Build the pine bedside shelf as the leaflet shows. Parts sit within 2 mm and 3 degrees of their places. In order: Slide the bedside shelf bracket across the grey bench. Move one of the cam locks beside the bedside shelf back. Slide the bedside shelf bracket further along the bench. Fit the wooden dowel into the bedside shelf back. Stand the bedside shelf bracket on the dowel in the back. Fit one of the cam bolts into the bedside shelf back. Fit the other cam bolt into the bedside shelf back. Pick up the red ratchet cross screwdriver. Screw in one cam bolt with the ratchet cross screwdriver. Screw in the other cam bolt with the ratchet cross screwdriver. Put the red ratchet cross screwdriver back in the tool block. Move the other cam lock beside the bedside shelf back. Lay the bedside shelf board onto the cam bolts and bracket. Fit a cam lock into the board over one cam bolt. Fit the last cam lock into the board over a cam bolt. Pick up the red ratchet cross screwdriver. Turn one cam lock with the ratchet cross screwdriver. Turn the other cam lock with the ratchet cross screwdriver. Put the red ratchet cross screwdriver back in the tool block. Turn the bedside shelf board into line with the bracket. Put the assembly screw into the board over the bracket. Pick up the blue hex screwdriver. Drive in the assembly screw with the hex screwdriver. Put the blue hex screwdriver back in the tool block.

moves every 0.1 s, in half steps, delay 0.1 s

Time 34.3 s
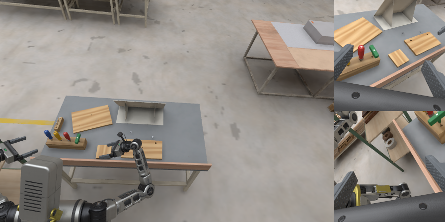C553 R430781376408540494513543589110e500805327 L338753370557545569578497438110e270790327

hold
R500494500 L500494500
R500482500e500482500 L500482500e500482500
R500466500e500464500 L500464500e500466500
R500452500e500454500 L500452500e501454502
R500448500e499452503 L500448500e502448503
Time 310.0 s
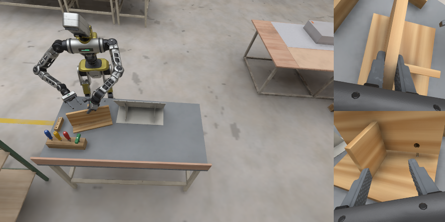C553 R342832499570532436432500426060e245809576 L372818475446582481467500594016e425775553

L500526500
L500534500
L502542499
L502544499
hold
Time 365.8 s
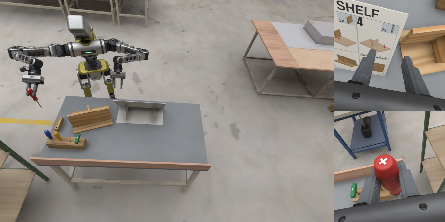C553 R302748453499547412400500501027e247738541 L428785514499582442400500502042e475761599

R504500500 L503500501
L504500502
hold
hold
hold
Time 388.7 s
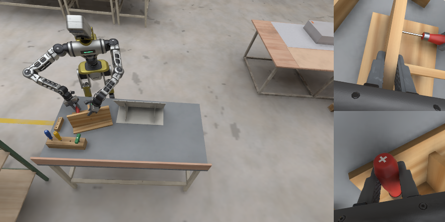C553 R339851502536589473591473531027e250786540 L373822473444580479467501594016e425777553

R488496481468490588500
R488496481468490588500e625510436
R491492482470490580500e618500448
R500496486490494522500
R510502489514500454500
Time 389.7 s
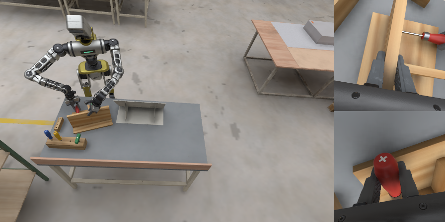C553 R339851502535590474591474533027e255787536 L373822473444580479467501594016e425778553

R511492491517508447500
R508492490513508457500
R507494489511508458500
R503496486503506479500e496490500
R499500487492502514500
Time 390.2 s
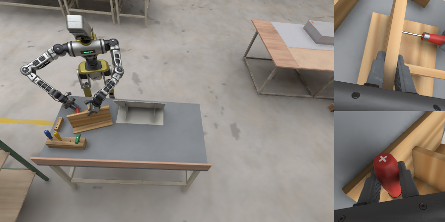C553 R341850503571568485570432521027e245784544 L373822473444580479467501594016e425778553

R496502486485500537500
R493502485482498544500
R491504485477496554500
R491504485472494572500
R489500483469494583500e588518433
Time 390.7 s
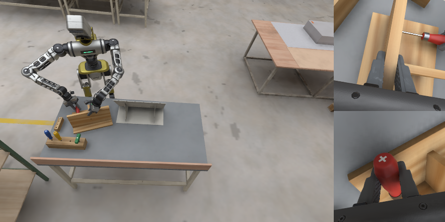C553 R339851502540588474590468530027e250783539 L373822473444580479467501594016e425778553

R488498481468492588500e609516430
R488496481468490588500e619516438
R489492483469490587500e629516450
R495490484476492564500
R500494486487494529500
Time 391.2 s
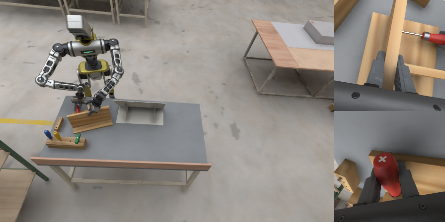C553 R336850501470581449580550532027e279789523 L373822473444580479467501594016e425778553

R503496486494494506500
hold
hold
R507500489501498483500
R511502491510500459500
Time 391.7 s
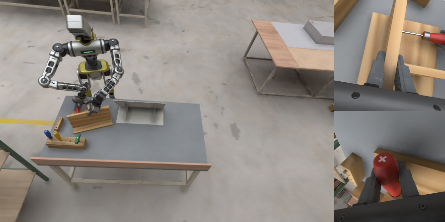C553 R335850500466578447577555532027e285789522 L373822473444580479467501594016e425778553

R514502492516502446500
R514502492515504441500
R514502492517504440500
R514500492517504440500e420478538
R514498492518506442500
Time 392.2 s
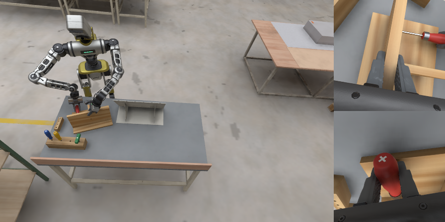C553 R337851501507593463593507535027e265787529 L373822473444580479467501594016e425778553

R514498492518506442500
R511496491513506449500
R508496490509504461500
R507496489507504470500
R507496489506504472500
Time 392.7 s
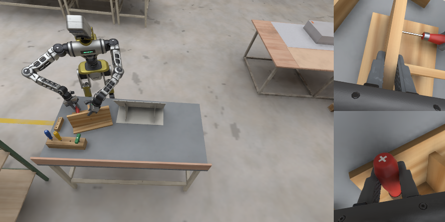C553 R340851502545586476588463530027e250783538 L373822473444580479467501594016e425778553

R500502496499500503500 L501504497500500500500
hold
hold
hold
hold
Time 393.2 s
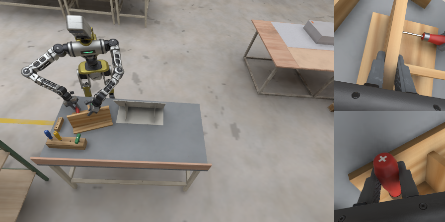C553 R340851502546586477587462530027e249783539 L373822473444580479466500594016e425778553

R496500512 L500508500
R491496524 L500514500
R498486523502500492500
R506476513506502482500
R511462510507504474500
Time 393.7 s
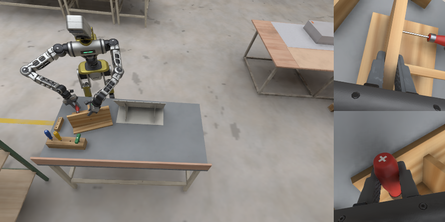C553 R339848506549584477586458529027e247782541 L373822473444580479466500594016e425777553

R515452509509504469500
R515456509510502470500
R512466504507502477500
R507480500503502486500
hold
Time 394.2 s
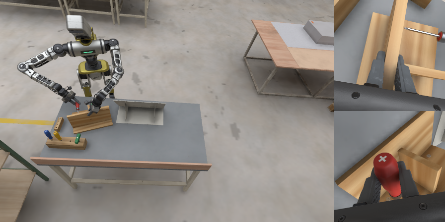C553 R342838508567572481574437522027e242778545 L373822473443580479466500594016e425777553

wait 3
R500502500
hold
R500502500
hold
hold
R494494499498492508500 L500510500
R490484499497484518500 L500504500500502500526
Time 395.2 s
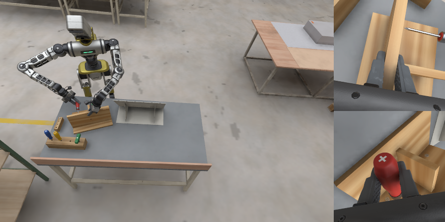C553 R342838508568571481574436522027e242777546 L373822473443580479466500594016e425778553

R486474500496478528500
R480466498496470535500 L502500499
R475458497494464544500 L512480504
R470456493493460549500 L525460510
R464458487491458550500e535476457 L542446519500494500500
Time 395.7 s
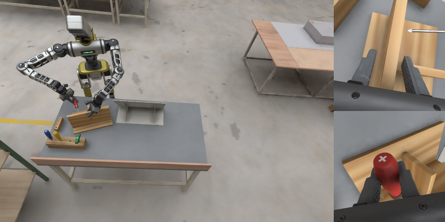C553 R337830508548587492581459543027e245774541 L374821473443580480467500594042e426777554

R461460482490458549500e536472459 L554438526500484500500
R457464477491462546500 L562436539499470503500
R458470474490464541500 L565440551500458504500
R455472469489462542500 L565444559500452504500
R449470463488458545500 L562446563502448503500
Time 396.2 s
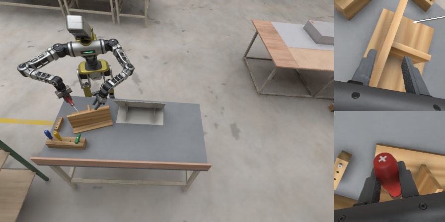C553 R327820503510599494568498573027e254768531 L389805482448579468448500585042e449773564

R445468457488456545500 L555454558502454503500
R442470452488456545500 L540466546501464502500
R441470447488456545500 L531476535501470502500
R440468445488454545500 L530480529502474499500
R442466444489452547500 L541476536502468499500
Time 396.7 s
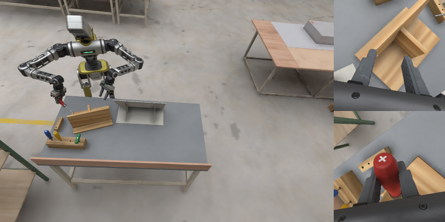C553 R312812490474594479528528592027e259763527 L402794496462578450419499559042e465768579

R442462444491454546500e495476503 L557472550503456498500
R445458445492454545500 L572470554505450497500
R447452448494452544500 L581474551505448497500
R452448452495452545500 L574482539505454497500
R456438456495454545500 L557486528505464497500
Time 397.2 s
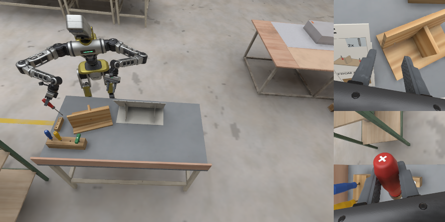C553 R297801475452575455472536589027e257757528 L418787508486580442403499522042e473762591

R464426466498454546500 L536492516503478498500
R471414476499454548500
R480408487500458545500 L503500501
R491406496499464540500 L500500500
R497418502501472535500e488472519
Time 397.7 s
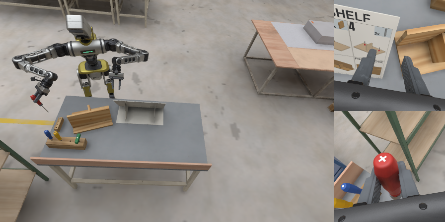C553 R288780467449552431427516567027e250752534 L426785512498581442400501505042e475761595

R499440503501480525500e491478515
R498464501500488514500
R500484500
R500498500501500502500
hold
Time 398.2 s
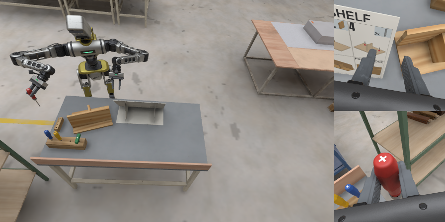C553 R287766467452541423415500553027e247748538 L426784512498581442400501505042e475761595

R500500500
B499500504
B497500513
B494500525
L502500503500498500500 B491500538
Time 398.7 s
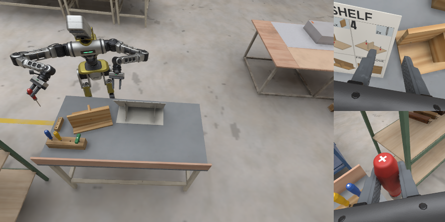C553 R289766467452542423415500552027e249747536 L428785514499581442400501503042e475761597

R503500501 B489499549
B487499559
R503500501 L503500501 B485499566
B483499572
B483499575
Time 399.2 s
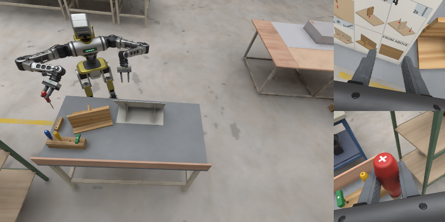C553 R317766464468542415406500535027e264747524 L444785537510582443401501483042e474761628

B483499576
R502500499500498500500 B483499575
B484499572
R498498501 B485499566
B487499559
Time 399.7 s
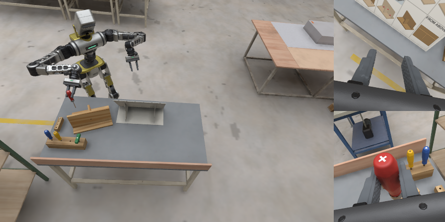C553 R358766470493542409400499507027e290747512 L459785576526581448410501456042e462761671

L499500498 B489499549
B491500538
R499500498 B494500526
R497500499 L499500498 B497500513
R496500498 L500500496
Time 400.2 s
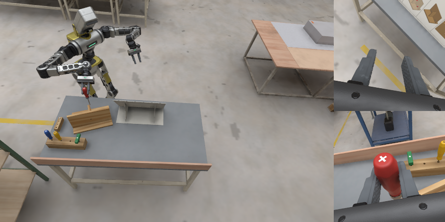C553 R381766479509542410401500490027e306747509 L462785600534581453419500442042e449761694

hold
hold
R501500502
hold
hold
R498500497
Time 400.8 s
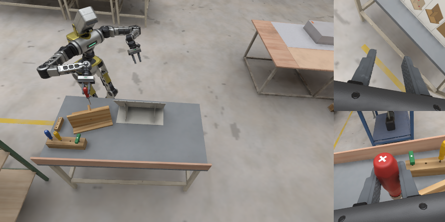C553 R381766479510542410401500489027e306748509 L462785600534581453419501441042e449761694

R495506480501500502500
R490512457502502503500
R480520430503502505500
R473526411503504505500
R461530399503510505500
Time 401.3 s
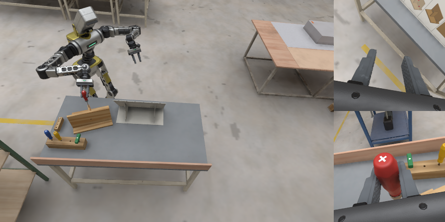C553 R379769470508543410400497490027e303749509 L462785600534581453419501441042e449761694

R452530396503516505500
R451526410502518503500
R457522430500518500500
R465516451500516500500e506500499
R471514464500514500500e504496500
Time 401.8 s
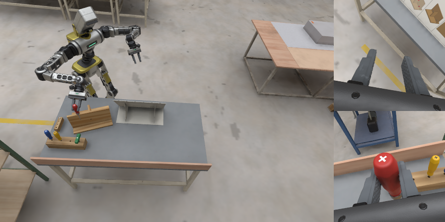C553 R367776445494546411400494504027e300753509 L462785600534581453419501441042e449761694

R467520462499518498500
R458532451499524498500
R449550437496532498500
R442566430493538497500
R445574435493536497500
